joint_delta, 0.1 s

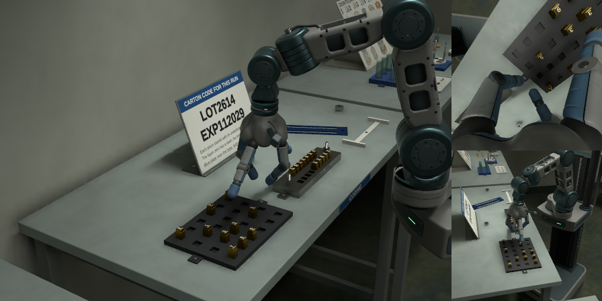R joints -44 60 6 111 3 60 21, 507 7 986, 3 -4 -100, 77 -64 5, 21, tips 0 -20 157, 124 0 138, 0 20 157, -123 0 139. Torso joints 578. Base. Camera 706 1186 1604, -9 -90 -42, -99 11 -3

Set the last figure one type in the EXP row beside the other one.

R503433570412492523570499t500500500i500500500m500500500r500500500 B500500500
